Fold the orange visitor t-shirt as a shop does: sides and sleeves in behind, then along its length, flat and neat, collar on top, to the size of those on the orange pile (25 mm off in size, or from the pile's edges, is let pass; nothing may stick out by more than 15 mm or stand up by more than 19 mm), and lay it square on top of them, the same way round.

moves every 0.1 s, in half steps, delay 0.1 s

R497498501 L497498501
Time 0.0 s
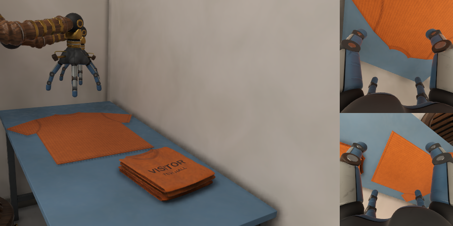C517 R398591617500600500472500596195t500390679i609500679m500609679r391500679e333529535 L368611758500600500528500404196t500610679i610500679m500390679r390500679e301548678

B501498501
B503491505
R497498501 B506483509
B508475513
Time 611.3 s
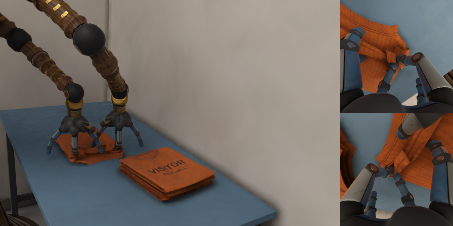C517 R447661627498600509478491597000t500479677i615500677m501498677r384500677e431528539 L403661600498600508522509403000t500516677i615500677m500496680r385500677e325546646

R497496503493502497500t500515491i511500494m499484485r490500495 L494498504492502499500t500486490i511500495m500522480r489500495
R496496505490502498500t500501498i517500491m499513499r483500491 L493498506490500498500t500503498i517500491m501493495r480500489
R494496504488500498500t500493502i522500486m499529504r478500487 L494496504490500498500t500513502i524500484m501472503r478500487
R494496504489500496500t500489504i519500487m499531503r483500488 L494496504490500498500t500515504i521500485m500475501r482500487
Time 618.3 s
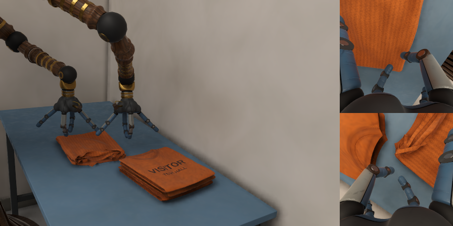C517 R458648629509597476465526590022t500479678i646500658m500520678r354500657e446519562 L387652638499600499501499400038t500529679i646500657m500472679r354500657e303553692

R476502502498508499500 L535508543500482500500
R478502500499506497500 L530510533501484498500
R480502501498506499500 L524512522501488498500
R480500501498506499500 L516514515501492498500
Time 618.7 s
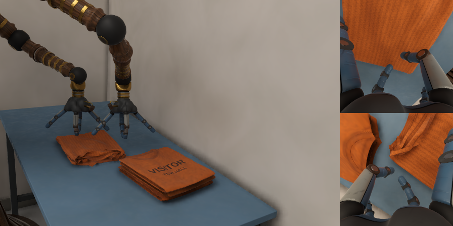C517 R454649629509596474470527591022t500479678i646500658m500520678r354500657e445521562 L395654646499600499513499401038t500529679i646500657m500472679r354500657e305552690

R482500502498506499500 L514516509501494498500
R482502502498506499500 L512520507501494498500
R482502502500506500500 L510524508503494499500
R483500500500506500500 L507526505501496498500
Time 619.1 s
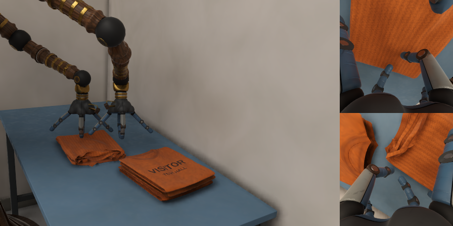C517 R451650630508596472475529592022t500479678i646500658m500520678r354500657e445523563 L399658649499600499519499402038t500529679i646500657m500472679r354500657e308551686

R484500498498506499500 L505526504501496498500
R485500501498506499500 L501526503
R489500500 L497516501
Ri502500498
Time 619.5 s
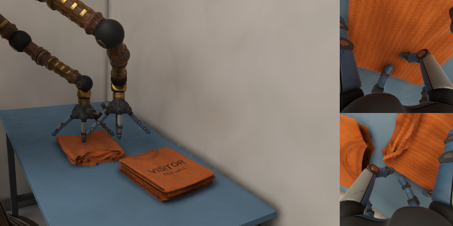C517 R448651630507596472479529593022t500479678i645500658m500520678r354500657e444525563 L401665650500600499522499402038t500529679i646500657m500472679r354500657e310552682

hold
hold
Ri504501496 Lt500499499
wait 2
L496500499
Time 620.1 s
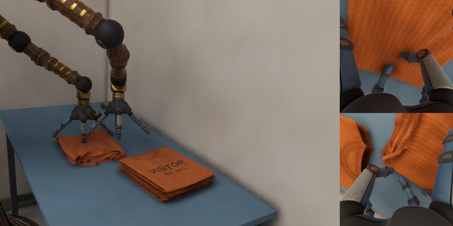C517 R447651630506596472479529593022t500479678i645500658m500520678r354500657e444525563 L401665650501600499522499402037t500528678i646500657m500472679r354500657e309552682

Ri504500496
hold
Ri502500497 L498500499t500500501
L498502499
hold
Ri505501495 L496498499
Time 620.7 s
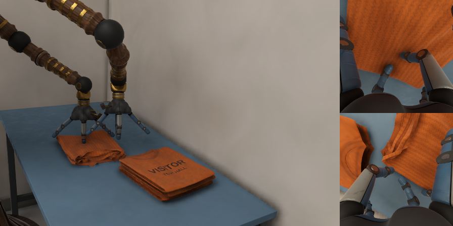C517 R447651630507596472479529593022t500479678i643500660m500520678r354500657e444525563 L401666650501600499522499402037t500529679i646500657m500472679r354500657e309553682

L496498499
Ri506501493
Ri506500493
Ri507500491 L496500499
Ri508500490
Ri509500489 Lt500500499
Ri509500489 L496500500
Ri510500488 L493500506
Ri508500489 L489500511
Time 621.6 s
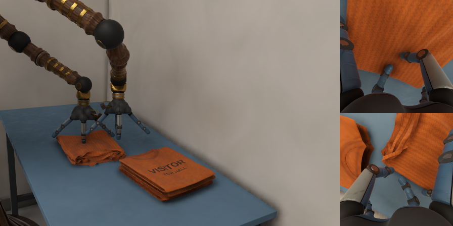C517 R447651630506596472479529593022t500479678i648500655m500520678r354500657e444525563 L400666650501600499522499402038t500529678i646500657m500472679r354500657e309553682

Ri505500494 L489500513
Ri499500501 L488500515m500499500
Ri498500502 L488500515
Ri499500501 L489500513502500501500
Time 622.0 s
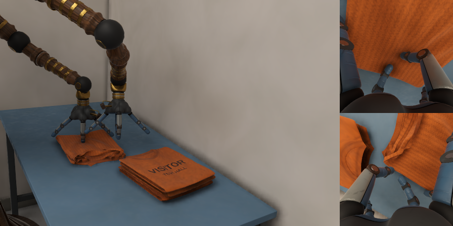C517 R447651630506596471479529593022t500479678i649500654m500520678r354500657e444525564 L399666653500600500522500402038t500529678i646500657m500472679r354500657e308553683

Ri499500500 L489500513
L489502513502500501500t500500501
Ri502500498 L489502513
Ri503500497 L487500512
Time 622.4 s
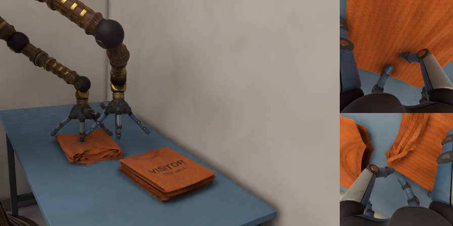C517 R447651630506596471479529593022t500479678i643500661m500520678r354500657e444525564 L397666656500600500521500402038t500529679i646500657m500471679r354500657e305554686

Ri503500497 L487500512
Ri504500496 L489502513
Ri503500497 L489502513
L486500514
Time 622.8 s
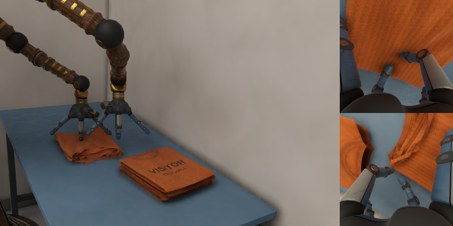C517 R447651630506596471479529593022t500479678i642500661m500520678r354500657e444525564 L395666658500600500522500402038t500529679i646500657m500471679r354500657e303555688

L486500514
Ri503500497 L489502511
hold
Ri503500497
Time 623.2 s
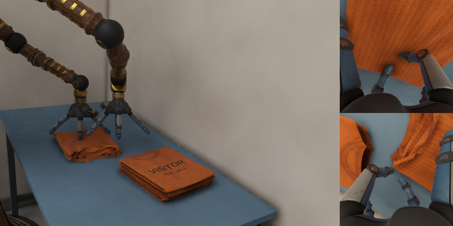C517 R447651630506596471479529593022t500479678i641500662m500520678r354500657e444525564 L393666661500600500522500402038t500529679i646500657m500471679r354500657e301555690

Ri503500497 Lt500499499
Ri506500494
Ri507500494
hold
Ri505500496 L496500500
Ri502500498
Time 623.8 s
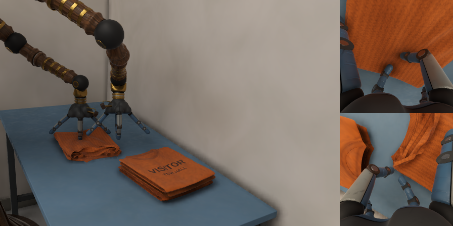C517 R447651630506596471479529593022t500479678i644500660m500520678r354500657e444525564 L393666661499600500522500402038t500528678i646500657m500471679r354500657e301555690

Ri501500499 Lt500500501
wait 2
L496502500
hold
L496504500
hold
Lt500501500
